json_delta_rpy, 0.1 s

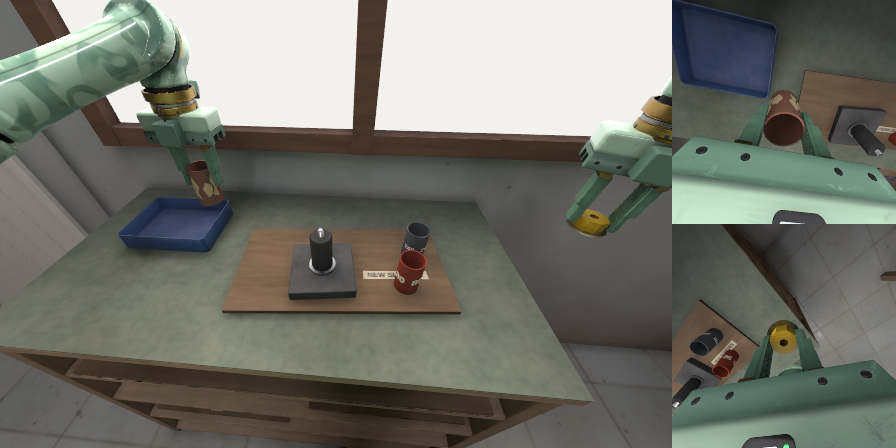R 536 -334 192, 0 0 -100, -43 -90 -1, 33. L 607 299 178, -1 0 -100, 0 -100 0, 44. Base. Head 6 41. Camera 229 9 414, 75 8 -66, 10 -99 0

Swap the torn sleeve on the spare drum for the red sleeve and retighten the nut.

{"right": {"grip": 0.00}, "left": {"position": {"x": 6.7, "y": 21.6, "z": -2.7}, "grip": 0.35}}
